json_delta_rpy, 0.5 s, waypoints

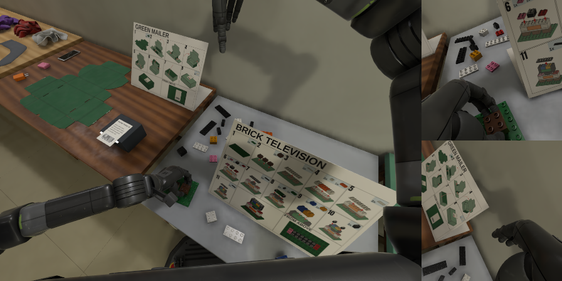R 559 -62 436, 0 0 -100, 100 0 0, 96, tips 15 -12 123, 21 106 124, 4 106 125, -13 107 122, -28 104 102. L 308 73 43, -11 -25 -96, -89 45 -1, 26, tips 15 -27 124, 23 -68 125, 6 -68 125, -11 -42 56, -22 -42 51. Base. Camera 86 -4 635, 58 -4 -81, -7 -100 0

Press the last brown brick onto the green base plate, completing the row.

{"right": {"position": {"x": 0.1, "y": -0.2, "z": -0.1}}, "left": {"position": {"x": 0.5, "y": 0.2, "z": -12.9}, "rotation": {"roll": -0.1, "pitch": 0.0, "yaw": -0.1}, "grip": 0.11, "thumb": {"thumb_x": 3.3, "thumb_y": -28.9, "thumb_z": -11.1}, "index": {"index_x": -1.7, "index_y": 15.5, "index_z": -4.8}, "middle": {"middle_x": -0.9, "middle_y": 15.5, "middle_z": -6.1}, "ring": {"ring_x": -0.2, "ring_y": -0.2, "ring_z": -0.1}, "little": {"little_x": 0.4, "little_y": 0.0, "little_z": -0.2}}, "base": {"forward": 0.0, "left": 0.1, "turn_left": 0.0}}
